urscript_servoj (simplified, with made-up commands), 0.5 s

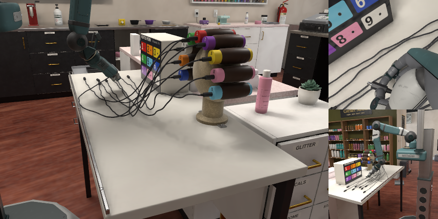R joints -17 64 127 -51 91, 478 166 59, 32 73 -61, 59 -65 -48, 1, tips 19 34 107, 19 55 110, 6 45 63. Torso joints 787. Camera 254 -1036 370, 34 87 -36, 93 -36 2
servoj([-0.3033, 1.1170, 2.2233, -0.8877, 1.5945])
rq_move(252)
set_thumb([0.019, 0.034, 0.107])
set_index([0.019, 0.055, 0.110])
set_middle([0.006, 0.045, 0.063])
set_torso([0.787])

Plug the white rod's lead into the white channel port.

servoj([-0.1620, 1.0854, 2.1004, -0.6207, 1.8437])
rq_move(255)
set_thumb([0.020, 0.047, 0.099])
set_index([0.023, 0.037, 0.098])
